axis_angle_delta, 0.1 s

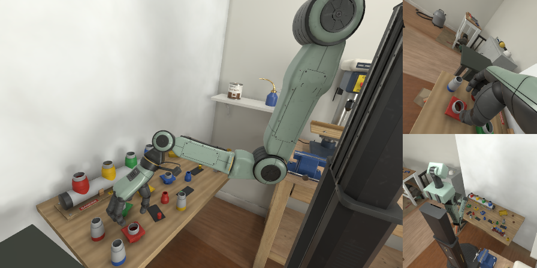R 480 229 105, 0 0 -100, 43 90 0, 51, tips 19 21 149, 31 91 150, 8 91 150, -14 48 80. Base. Camera 120 588 610, 35 -85 -38, -90 -41 10

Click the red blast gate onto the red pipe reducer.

position: 0.0 0.0 -0.3; rotation: -0.33 0.76 -0.56 0.1; gripper: 4.9; thumb: 0.0 0.2 0.0; index: 0.0 -0.2 0.0; middle: 0.1 -0.2 0.0; ring: 0.0 0.0 0.0
